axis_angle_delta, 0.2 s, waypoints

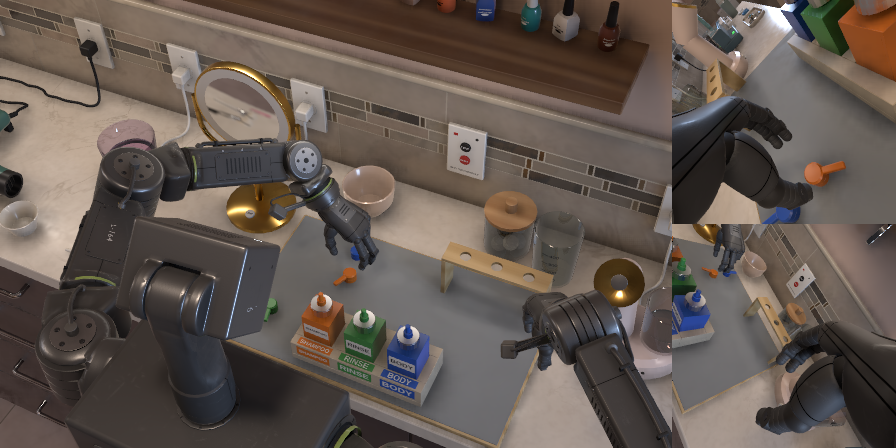R 393 -271 1134, 0 1 -100, 87 50 1, 46, tips 12 10 104, 20 68 105, 5 69 106, -8 34 55, -18 33 50. L 567 109 935, 0 0 -100, 6 100 0, 46, tips 13 -10 105, 20 -68 105, 6 -69 106, -9 -34 55, -18 -33 50. Base. Camera -331 -415 2192, 57 34 -75, 46 -89 -6

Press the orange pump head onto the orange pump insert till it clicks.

right position: 0.0 0.0 0.0; gripper: 4.5; thumb: 0.0 0.0 0.0; index: 0.1 0.0 0.0; middle: 0.0 0.0 0.0; ring: 0.0 0.1 0.0; little: 0.0 0.0 -0.1
left position: 0.1 0.0 -0.5; rotation: 0.01 -0.42 0.91 0.7; gripper: 4.6; thumb: 0.0 0.0 0.0; index: 0.0 0.0 0.0; middle: 0.0 0.0 0.0; ring: 0.0 0.0 0.0; little: 0.1 0.1 0.0
base: 0.0 0.0 0.0
